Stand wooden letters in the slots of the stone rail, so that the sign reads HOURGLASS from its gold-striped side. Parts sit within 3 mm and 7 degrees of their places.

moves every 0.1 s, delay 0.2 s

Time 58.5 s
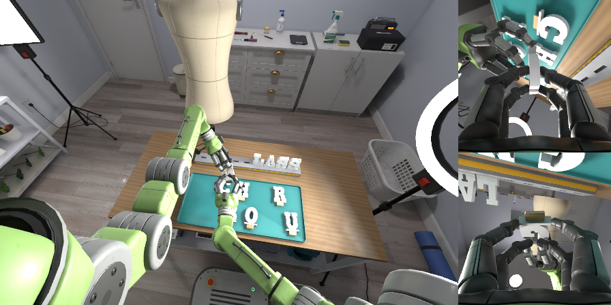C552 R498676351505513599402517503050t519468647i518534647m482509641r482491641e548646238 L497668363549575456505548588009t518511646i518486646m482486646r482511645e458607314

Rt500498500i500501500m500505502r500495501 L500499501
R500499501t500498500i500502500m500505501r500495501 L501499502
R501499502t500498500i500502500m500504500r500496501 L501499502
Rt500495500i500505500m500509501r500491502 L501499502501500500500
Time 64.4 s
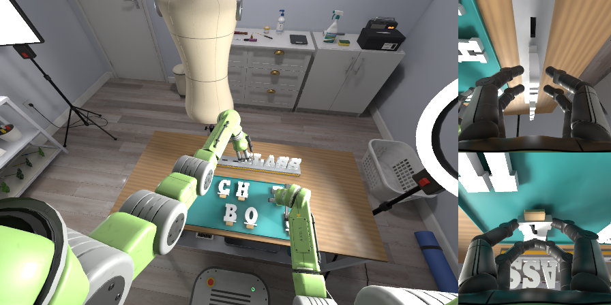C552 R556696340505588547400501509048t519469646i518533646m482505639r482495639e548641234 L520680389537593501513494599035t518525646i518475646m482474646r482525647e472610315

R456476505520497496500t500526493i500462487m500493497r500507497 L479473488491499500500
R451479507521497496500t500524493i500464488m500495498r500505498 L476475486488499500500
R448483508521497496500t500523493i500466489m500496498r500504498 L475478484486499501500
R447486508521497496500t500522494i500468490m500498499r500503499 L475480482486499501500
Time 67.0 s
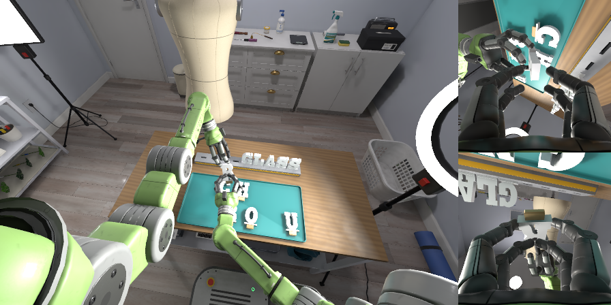C552 R498676352505514599401517503049t518468647i518533647m482508641r482492641e548646238 L493661366537582456507545589035t518526646i518475646m482474646r482525647e460600318

Rt500519495i500473493m500499500r500501500 L505512491t500496500i500504500m500504500r500495500
Rt500520494i500470491m500497499r500503499 L506512492501500500500t500496500i500504500m500504500r500495500
Rt500521494i500469490m500496498r500504498 L505510493t500496500i500504500r500495500
Rt500520494i500470491m500498499r500502499 L504507494t500496500i500504500m500504500r500495500
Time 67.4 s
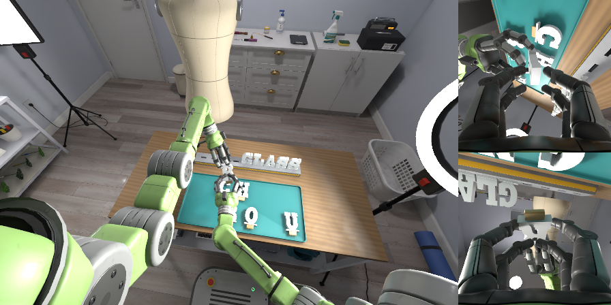C552 R498676352505514599401517503049t518468647i518533647m482509641r482491641e548646238 L495666364537582456507545589024t518519646i518479646m482479646r482519647e461604315

Rt500519495i500472492m500499500r500501500 L502504496t500496500i500504500m500504500r500495500e501507498
Rm500501501r500499501e499499501 L501502497t500496500i500504500r500495499
Rt500518495i500473493 Lt500496500i500505500m500504500r500496499
Ri500474493m500502500r500498500 Lt500495498i500508497m500508497r500491496
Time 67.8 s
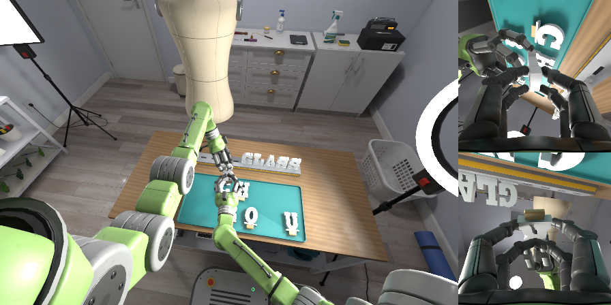C552 R497675352505514599401517503049t518468647i518533647m482507641r482493641e548646238 L496668362537582456507544589015t518515646i518484646m482483646r482514647e461606314

Rt500517496i500475494m500502501r500498501 Lt500482491i500527486m500526487r500473486
Rt500516496m500503501r500497501 Lt500471482i500541472m500540473r500458471
Rt500518495i500473493m500499500r500501500 Lt500468479i500544468m500544469r500455467
Rt500519495i500472492m500498499r500502499 Lt500469480m500543470
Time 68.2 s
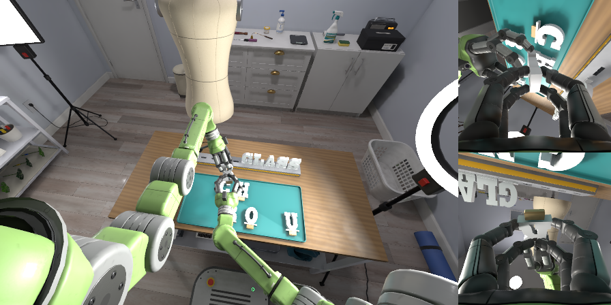C552 R497676352505514599401517503049t518468647i518533647m482509642r482491642e547646238 L496669362537582456507545589010t518512646i518486646m482486645r482511646e461607314

Rt500510498i500485497m500499499r500501499 L500499500r500457468
Rt500499500i500500501m500501500r500499500 Lt500470481
R501499500i500501500m500502501r500498501 L500499501
R501500501t500498500i500501500m500503501r500497501 L501499501
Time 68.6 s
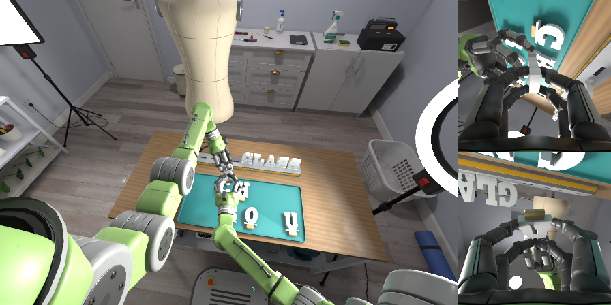C552 R497676352505514599401517503050t518468647i518534647m482508641r482492641e547646238 L496669362537582456507545589009t518511645i518486645m482486645r482511646e461607314

R500500501t500498500i500501500m500504501r500496501 L501499501
R500499502t500497500i500502500 L500499502
R502499498498501500500t500492500i500507499m500516503r500484503 L500499503502500500500
R506498489494501501500t500492500i500508499m500524504r500476504 L501499505504500501500
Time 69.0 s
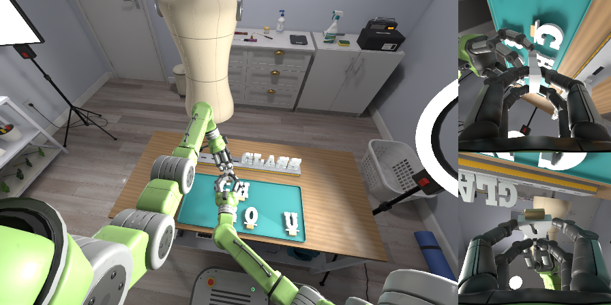C552 R498676353505514599401517503055t518465647i518536648m482512642r482488642e547646239 L497669363537582456507545589009t518511645i518486645m482486645r482511645e461606315

R514499481488502502500t500495499m500523503r500477503 L502498509508501502500
R524500476482503503500t500500499i500502500m500516502r500484502 L502498512511502502500
R535503474478503504500t500502500i500499500 L503499516512502502500
R543506473476503504500i500497500m500504501 L504500520512502503500
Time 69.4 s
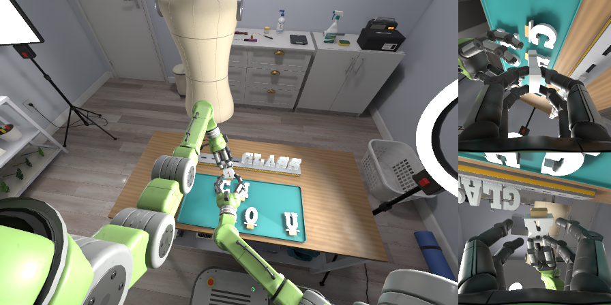C552 R502676347507527596401515503070t518458647i518543647m482534646r482466646e553645233 L497669367535586463508537592009t518511645i518486645m482486645r482511645e462608314

R548508474475504504500m500502500r500498500 L506501523512501503500
R550509475474504504500 L507502523512501502500
R551510476474504504500 L507503522513502502500
R550510477475504504500 L507504521513502503500
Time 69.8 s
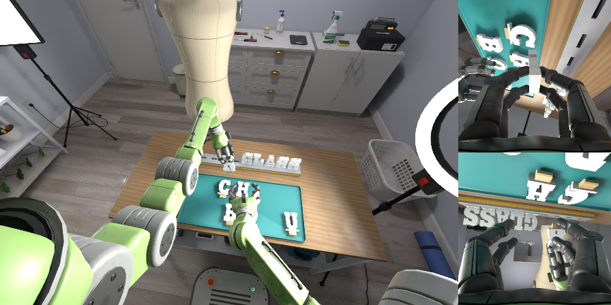C552 R520680336508559580401510503066t518460647i518541647m482539647r482461647e559640221 L499670377531592477509522597009t518511645i518486645m482486645r482511645e464609316

R550511477475504504500 L509507520513501503500
R550513477474504504500 L511509518513501502500
R551515477473504503500 L511511515512501502500
R550517476473504503500 L510511511510501502500
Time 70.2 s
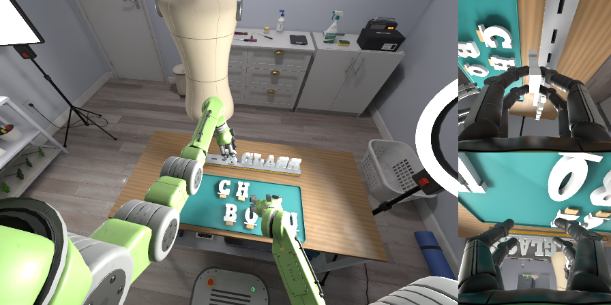C552 R544686324506587549400504505065t518460647i518541647m482540646r482460647e551638217 L503674387527596495511502599009t518511645i518486645m482486645r482511645e467611316

R544517476476504503500 L509511507507501502500
R536517477480504503500 L507509504505501501500
R526516479485503501500 L505506501
R515513483490502500500 L503503500502500500500
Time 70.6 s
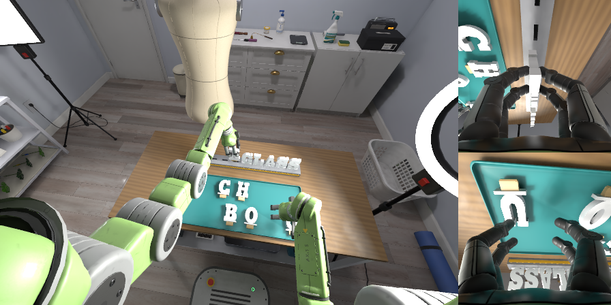C552 R562694313501599517400499508065t518460647i518541647m482540646r482460647e546638227 L507678391525597504513492599009t518511645i518486645m482486645r482511645e469612314

R507509489494501500500 L501501499
hold
R501500498 L500500499
hold
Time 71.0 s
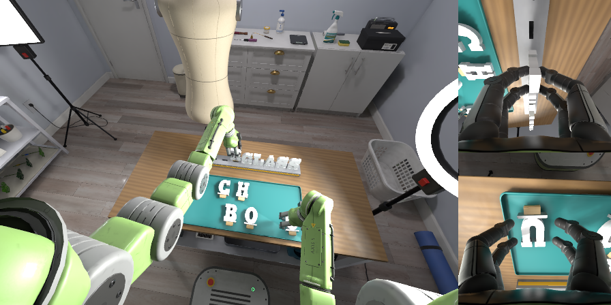C552 R566698308500600507400499510065t518460647i518541647m482540646r482460647e546638229 L507680392525597506513491599009t518511645i518486645m482486645r482511645e470613314

hold
R500501499
R501502499499501499500 L499499499499500499500
R501503499 L499500498
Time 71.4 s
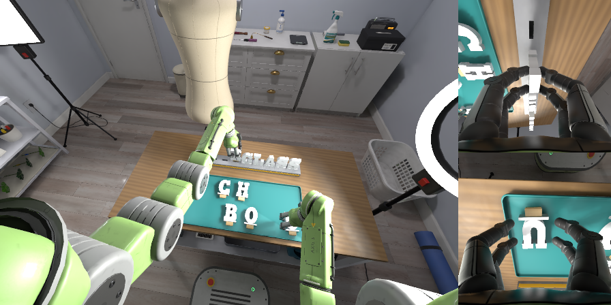C552 R566698308500600507400500510065t518460647i518541647m482540646r482460647e546638229 L508680392525597506513491599009t518511645i518486645m482486645r482511645e470613314

R500504499 L499502499
R500505499 L499505498
R500505499 L499505499
R499505499 L499505498
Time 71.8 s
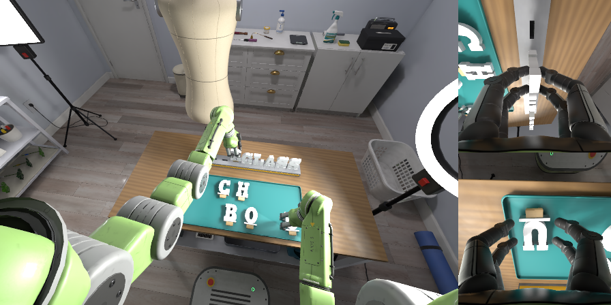C552 R566700308501600506401501511065t518460647i518541647m482540646r482460647e546638229 L508681392526597505513491599009t518511645i518486645m482486645r482511645e470612315

R499505499 L500504499
R500504499 L500505499i500544468r500458469
L500504499
L499503499
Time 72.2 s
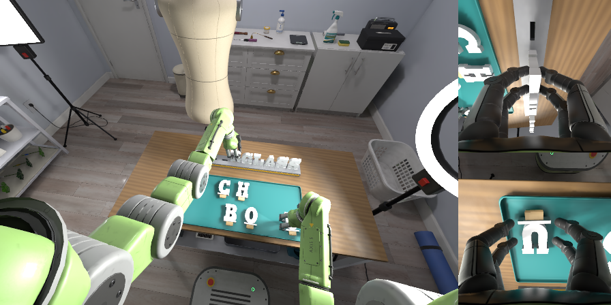C552 R566702308501600506401501511065t518460647i518541647m482540646r482460647e546639229 L508683392526597505513492599009t518511645i518486645m482486645r482511645e470612315

hold
hold
hold
hold
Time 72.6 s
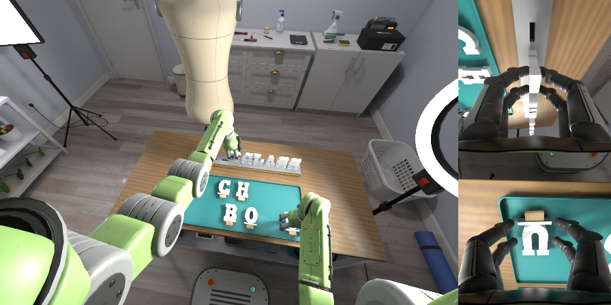C552 R566702308501600506401501511065t518460647i518541647m482540646r482460647e546639229 L507685392526597505513492599009t518511645i518486645m482486645r482511645e470612315

hold
hold
L499498498
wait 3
R499500499501499500500t500506500i500494500m500494500r500506500 Lt500484492i500526487m500525488r500476488
Rt500511500i500489500m500489500r500511500 Lt500499500i500501500m500501500r500499500
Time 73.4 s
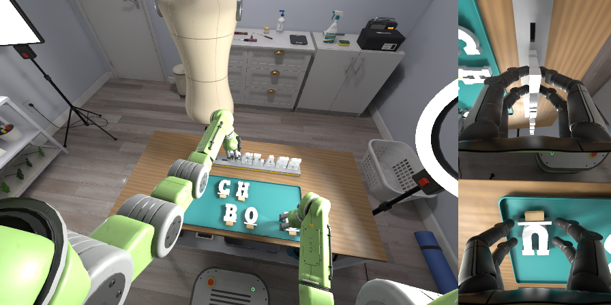C552 R566702308501600506401501511065t518460647i518541647m482540646r482460647e546639229 L507685392526597505513492599009t518511645i518486645m482486645r482511645e470613315

R499501499t500512500i500488500m500488500r500512500 Lt500501500i500499500m500499500r500501500
Rt500504499i500495499m500495499r500505499 Lt500501500i500499500m500499500r500501500
R499501499t500516495i500476493m500479494r500521494 Lt500502499i500499499m500499499r500501499
Rt500530489i500458483m500462484r500537484 Lt500502499i500499499m500499499r500502499
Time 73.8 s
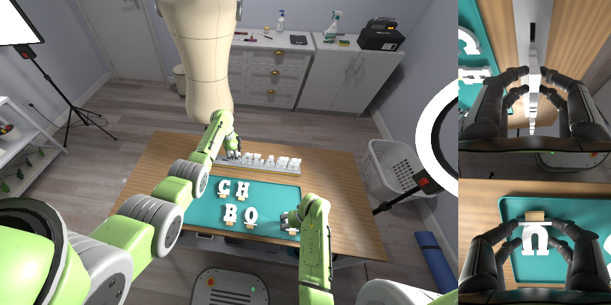C552 R566703308501600507400501510052t518467647i518534647m482530646r482470646e546639229 L507684392526597505513492599015t518514646i518483646m482483646r482513646e470613315

R500501499t500537485i500450475m500455477r500545477 Lt500510500i500491500m500491500r500511500
R499500499 Lt500510501m500490501r500513501
R498493502501500500500t500535485 L498495498i500493501m500493501r500510501
R495485507504500499500 L497489498499500500500m500498501
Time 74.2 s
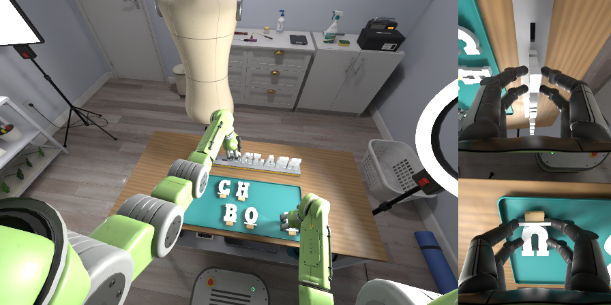C552 R566703308501600507400500510048t518469646i518533646m482528645r482473645e546639229 L507684391526597505513492599031t518523646i518476646m482475646r482523646e470613315

R486477514509499498500 L495483497498499499500r500501500
R475473521514498497500 L492478495496499498500t500501500
R461472528518497496500 L488475491493498497500
R450475531520497496500 L486473488490498496500
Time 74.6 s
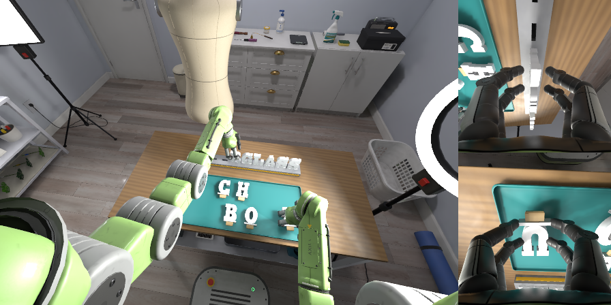C552 R558693316505597522400503508048t518469646i518533646m482528645r482473645e547638226 L505677390527596501512495599034t518525646i518475647m482475647r482525646e468613314

R444479533521496496500 L486475485488498495500
R443482534521496497500 L485477483486497495500
R441485533521497497500 L485479480485497495500
R441487532521497497500 L484481478485497494500e487491503
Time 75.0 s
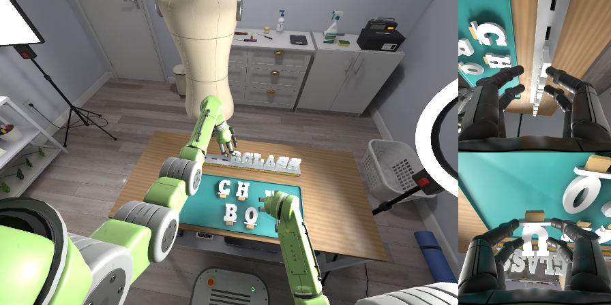C552 R538685330509588546400508505048t518469646i518533646m482528645r482473645e551639226 L500668385533594488508509599035t518525646i518475647m482475647r482525646e464609316

R440489532521496496500e494504523 L484485475485497494500e487495501
R441490531521496496500e495502515 L485488473485498494500e488493500
R446491527521496496500e485504522 L488492474485498494500e489490501
R455494522520496496500e484506519 L491497477485497494500e491490503
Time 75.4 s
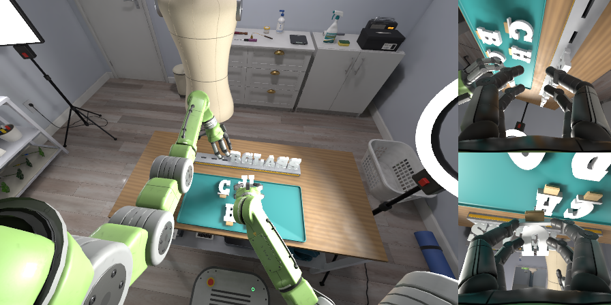C552 R514681344512570571401513504048t518469646i518533646m482528645r482473645e549642236 L494661374541586472506529596035t518525646i518475647m482475647r482525646e459608315

R467495516517497497500e488505513 L496501483487497495500e494491506
R479495510514497498500e492503507 L500502489490498496500
R490496505508498499500e496501503 L501502493
L501500496
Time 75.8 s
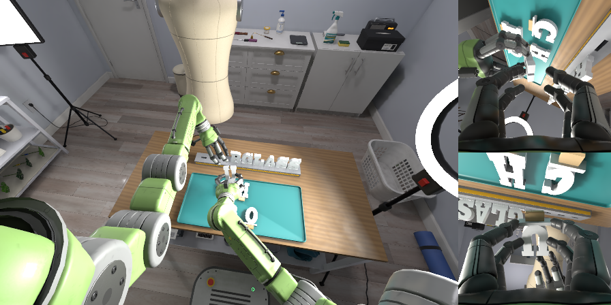C552 R498677352511548587402517503048t518469646i518533646m482528645r482473645e544643242 L492661367549576458505546589035t518525646i518475647m482475647r482525646e456604316

hold
hold
hold
hold
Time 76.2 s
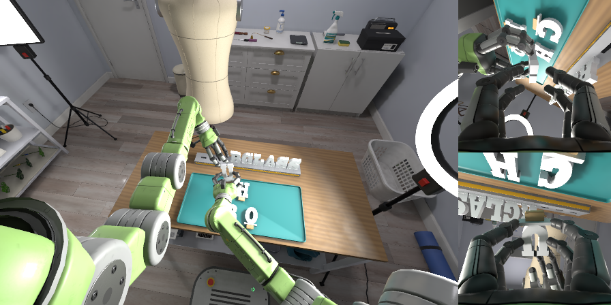C552 R498677353511547587402517503048t518469646i518533646m482528645r482473645e544643242 L492661366549576458505546589035t518525646i518475647m482475647r482525646e455604316

L501500499
hold
hold
L501499499
hold
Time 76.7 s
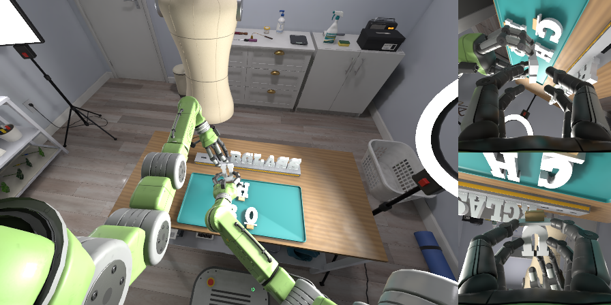C552 R498677353511547587402517503048t518469646i518533646m482528645r482473645e544643242 L492661367549576458505546589035t518525646i518475647m482475647r482525646e456604316

hold
L502503494502500500500t500496501i500505500m500505500r500495500
L504506489505500500500
L507509488t500496500i500505500m500505500
L508510490t500494500i500505500m500505500r500495500
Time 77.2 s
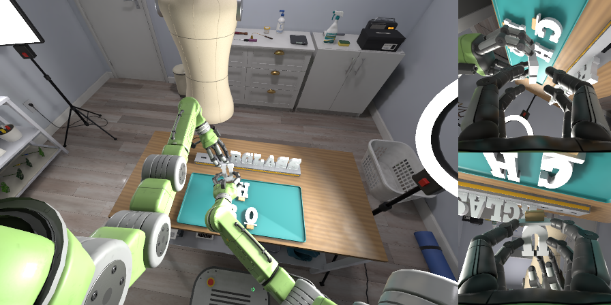C552 R498677353511547587402517503048t518469646i518533646m482528645r482473645e544643242 L493663365549578460505543590029t518522647i518478647m482478647r482522646e456607312

L507510493t500494500i500505500m500505500r500495500
R500500500 L506509495i500505500m500505500
L504506496t500495500i500505500m500505500r500495500
L503503497t500494500i500505500m500505500r500495500
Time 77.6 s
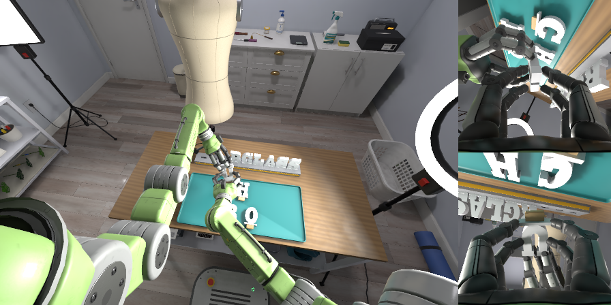C552 R498677353511547587402517503048t518469646i518533646m482528645r482473645e544643242 L496668362549578461505542590016t518516647i518484647m482484647r482517646e457611310

Lt500499500i500505500m500505500r500495500
Lt500493497i500510496m500510496r500491497
Lt500480490i500528485m500528485r500473486
Lt500469481i500541472m500541471r500460472
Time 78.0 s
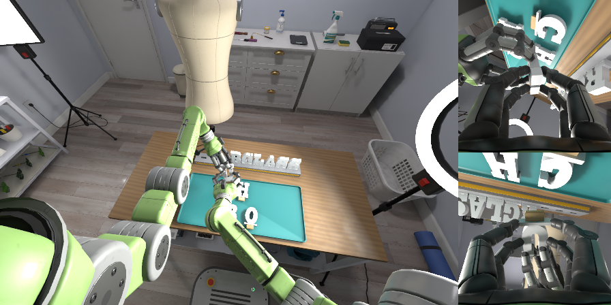C552 R498677353511547587402517503048t518469646i518533646m482528645r482473645e544643242 L496668362549578461505542591012t518514647i518486647m482486647r482514647e457612309

Lt500467479i500543468m500543468r500457468
Lt500467479i500543468m500543468r500457468
Rt500527490i500460484m500465485r500534486
Rt500510498i500485497m500487497r500512497 Lr500457469
R501499500t500499500i500500501m500500501r500500501 L501499500
Rt500499500i500501500m500501500r500499500
Rt500499500i500502500m500502500r500499500 L500499500
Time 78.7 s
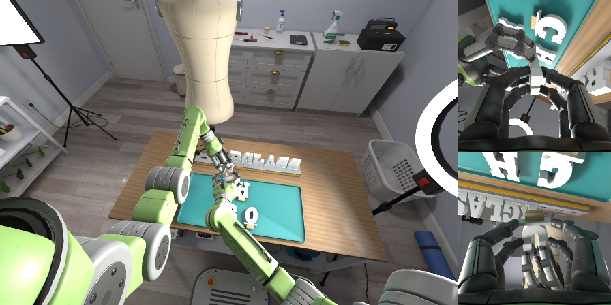C552 R498677353511547588401517503052t518467646i518534647m482529646r482471646e544643242 L496668362549578461505542590009t518512646i518487646m482488646r482513645e457612310

R500500501t500499499i500502499r500499499 L500499500
Rt500495500i500505500m500507500r500493500 L500499501
R501499501t500492500i500506500m500509500r500489500 L501499501
Rt500494501i500504501 L501499503501500501500
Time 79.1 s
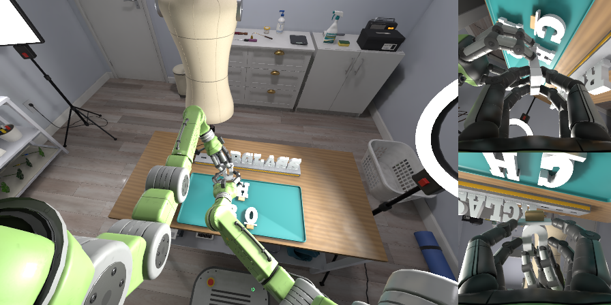C552 R498677354511547587402517503056t518465646i518537646m482532646r482469646e544643242 L496668362549578461505542590009t518512646i518487646m482488646r482513645e457611310

R502496493497501502500t500498501i500501500r500495501 L500499508506500501500
R504495483493503503500m500502501 L499499514511501502500
R511498472487504504500t500501500 L496500521516503503500
R518502464483505506500 L493500530520504504500
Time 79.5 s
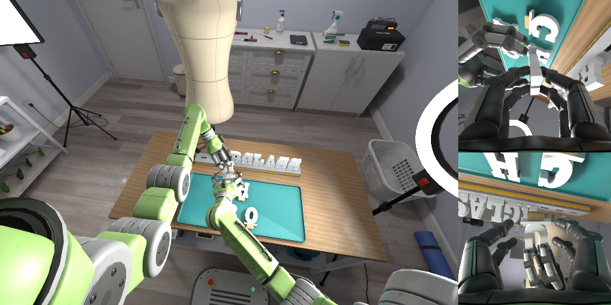C552 R499676351511552585401515504065t518459647i518540647m482540646r482460647e545643241 L496669366548581467505535593009t518512646i518487646m482488646r482513645e458612310

R526510458480507507500 L490504537521503505500
R531517456479507507500 L489507540521503505500
R534523457478507507500 L491511537518503504500
R534527459478507507500 L495514531515502503500
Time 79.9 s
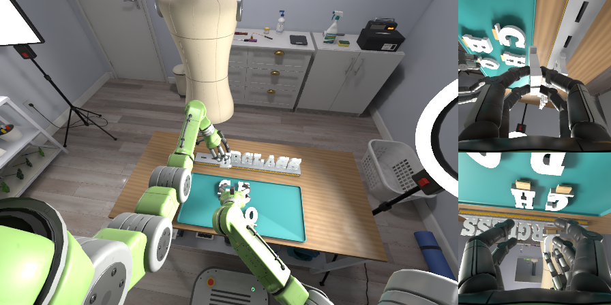C552 R508681334511574567401507509064t518460647i518540647m482540647r482460647e551641234 L492671383541590489509508599009t518512646i518487646m482488646r482513645e458614313

R528527464482507507500 L501515521511501502500
R522526470486505505500 L505514512508501502500
R514522478490503503500 L505510506
R507515487494502502500 L504506502
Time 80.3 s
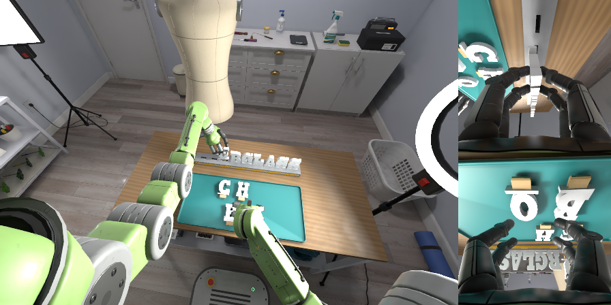C552 R520692318508590544401501517064t518460647i518540647m482540647r482460647e556640225 L492677393538592502512493599009t518512646i518487646m482488646r482513645e459614315

R502508493 L503503500
hold
R500500499499500499500
hold
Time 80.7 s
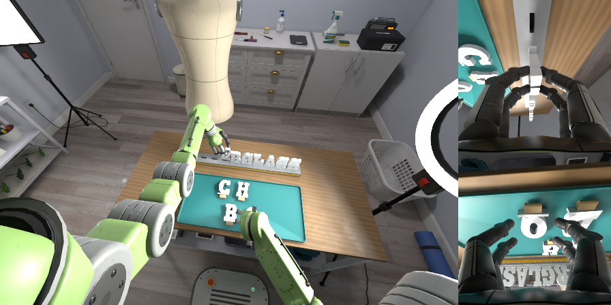C552 R522697314507592539402500519064t518460647i518540647m482540647r482460647e557640223 L493679394538593503512491599009t518512646i518487646m482488646r482513645e459614315

R500500499500500500500
hold
hold
hold
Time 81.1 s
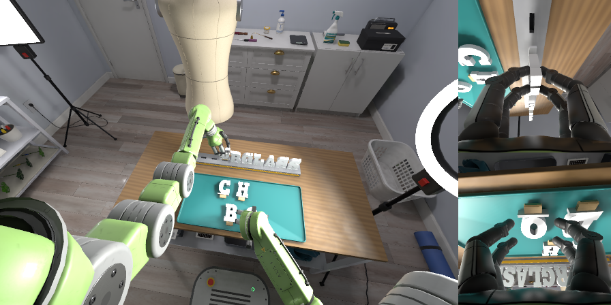C552 R522697314507592538402500519064t518460647i518540647m482540647r482460647e556640224 L493679394538593504512491599009t518512646i518487646m482488646r482513645e459614315

hold
R500500499
R501501499 L499500498
R501503499 L499502498501500499500
R501505499 L499503498
R500505499 L500504498
R500505499 L500505499
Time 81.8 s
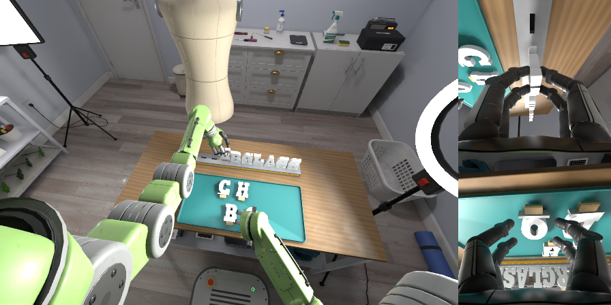C552 R522698314507592538402500519064t518460647i518540647m482540647r482460647e557640224 L493680394539592504512490599009t518512646i518487646m482488646r482513645e459615314

R500505499 L500505499
R500505499 L500504499
R500503499 L500504499
R500501499 L500504499
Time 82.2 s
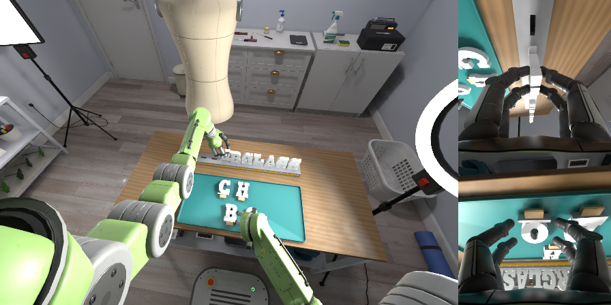C552 R522701314508592538402500519064t518460647i518540647m482540647r482460647e557641223 L493683394539592504512491599009t518512646i518487646m482488646r482513645e459615315

L500503499
hold
hold
R500500499t500503500i500497500m500497500r500503500 Lt500475486i500535478m500535478r500465479
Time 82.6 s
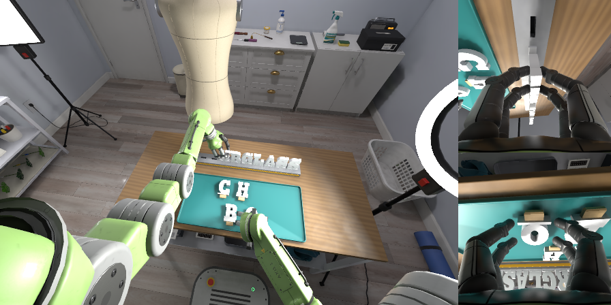C552 R522701314507592538402500519064t518460647i518540647m482540647r482460647e557641224 L493684394539592504512490599009t518512646i518487646m482488646r482513645e459615315

R500501499t500508500i500492500m500492500r500508500 Lt500491497i500514495m500513495r500487495
Rt500512500i500488500m500488500r500512500 Lt500501500i500500501m500500501r500500501
R499501500t500511500i500488500m500488500r500512500 Lt500501500i500499500m500499500r500501500
Rt500509498i500486497m500486497r500514497 Lt500502499i500499499m500499499r500501499
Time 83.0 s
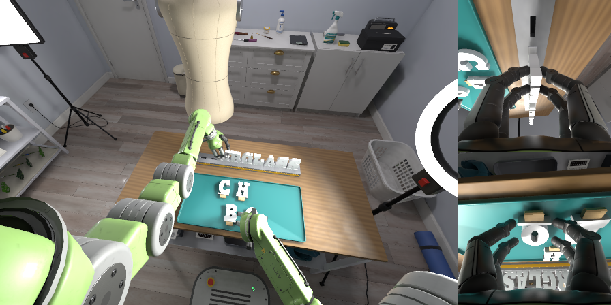C552 R522702314507592538402500519053t518466647i518535647m482534647r482466647e557641224 L493684394539592504512490599012t518513646i518486647m482486646r482514646e459615315

R500501499t500522492i500466488m500471488r500529488 Lt500501499i500499499m500499499r500501499
Rt500535485i500451475m500459477r500541477 Lt500505500i500495500m500494500r500505500
Rt500535485i500451475m500466481r500534481 L499499499t500511500i500489500m500488500r500511500
R500495500502500500500t500539483i500447473m500478489r500522489 L498494498t500509500m500490500
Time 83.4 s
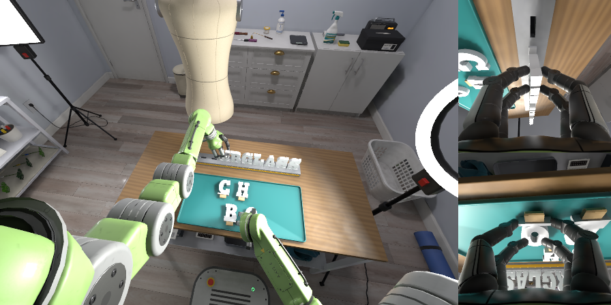C552 R522702314507592538402500519049t518468646i518533646m482506638r482494638e557641224 L493684394539592504512490599017t518516646i518484646m482484646r482516646e459615315

R499488503504499499500t500537485i500449476m500482492r500518492 L496488497t500505500i500494500m500494500r500506500
R495479508510497497500t500535487i500451478m500484493r500516493 L493480495498500500500r500502501
R491474513516496496500t500532488i500455480m500486493r500514493 L492475492495500500500
R486472521521495495500t500529490i500459484m500490495r500510495 L492471487491500501500
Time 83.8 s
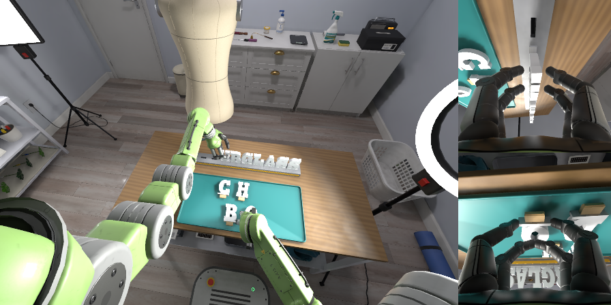C552 R521697316508589545401501517048t518469646i518533646m482505639r482495639e558640223 L491680393538592503512491599035t518525646i518475646m482475646r482526646e458616314

R481473529524495494500t500526492i500462486m500493497r500507497 L494470481488499501500
R476477534524495494500t500524493i500464488m500495498r500505498 L497471476485499501500
R474481536524495494500t500523494i500466489m500497499r500503499 L500475472484499501500t500501501
R472485536525494493500t500522494i500468490m500498499r500502499 L504480468483499500500
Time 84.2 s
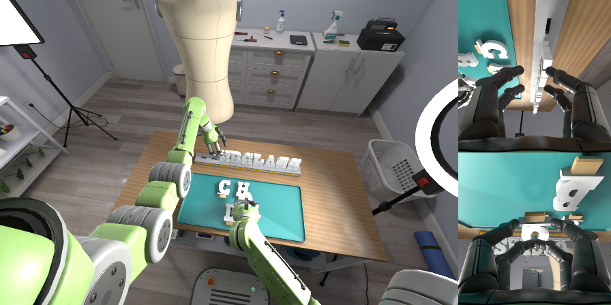C552 R514686329511569571401505511049t518469646i518533647m482506640r482494640e558642227 L489668385537592490510507599034t518525646i518475646m482475646r482526647e457612315

R472488536525494493500m500498499r500502499 L506485466482499500500
R475490532524494494500t500522494i500470491m500499499r500501499 L507491469482499501500
R479492527524494494500t500521494 L508496473483499501500
R485494519520495495500m500499500r500501500 L507501480485500500500
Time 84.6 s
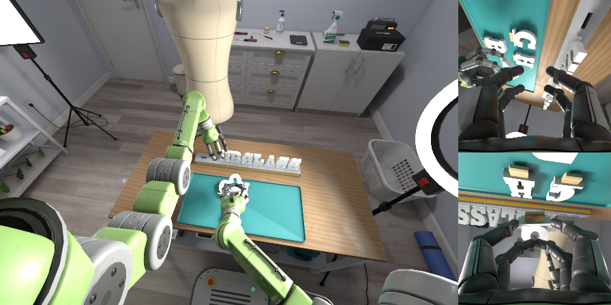C552 R501679347509535593401513505049t518468646i518533647m482507640r482493640e551644235 L491661371537587467507533594035t518526647i518475646m482475646r482526647e459606314

R491496512515496497500t500522494m500498499r500502499 L506503487489500500500
R496498505508498498500t500523494i500468490m500497499r500503499 L504502493494500500500
R499499500503499499500
hold
